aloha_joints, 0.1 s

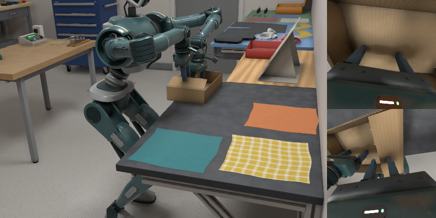R joints 103 45 -91 132 -78 75 -92, 316 -83 883, 0 25 -97, -3 -97 -25, 31. L joints 102 26 -107 123 92 -75 84, 329 58 795, 1 0 -100, -19 -98 0, 85. Torso joints 255. Base. Camera 809 -1572 1358, -35 86 -37, 93 36 -4
[1.773, 0.457, -1.866, 2.143, 1.608, -1.301, 1.463, 0.77, 1.790, 0.785, -1.591, 2.296, -1.353, 1.313, -1.600, 0.28, 0.255, 0.000, 0.000, 0.000]

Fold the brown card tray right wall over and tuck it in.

[1.763, 0.456, -1.876, 2.144, 1.601, -1.294, 1.463, 0.77, 1.770, 0.775, -1.603, 2.296, -1.379, 1.298, -1.593, 0.28, 0.254, 0.000, 0.000, 0.000]
